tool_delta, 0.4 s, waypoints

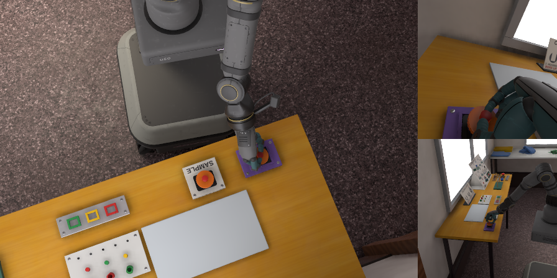R 142 1234 272, 43 90 -9, -18 -1 -98, 5, tips 14 26 90, 15 50 91, 5 37 57. Camera 1269, 1 97 25, 100 -1 0

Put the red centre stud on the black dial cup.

R502501494500500500504t500498500i500503500m500500500
